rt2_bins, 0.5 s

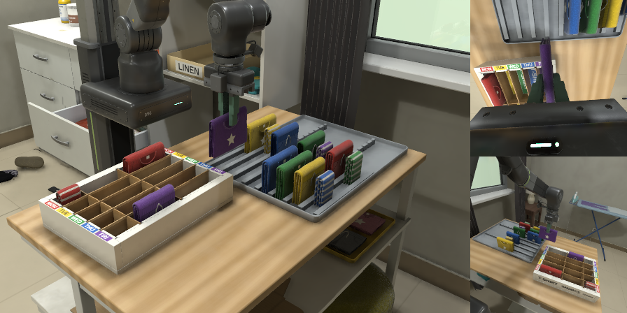R 624 -185 211, 0 0 -100, 100 4 0, 15. Base. Camera 1324 -944 638, -59 66 -45, 74 67 1

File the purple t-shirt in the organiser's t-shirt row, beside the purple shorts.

0 117 58 118 128 127 130 231 128 128 128
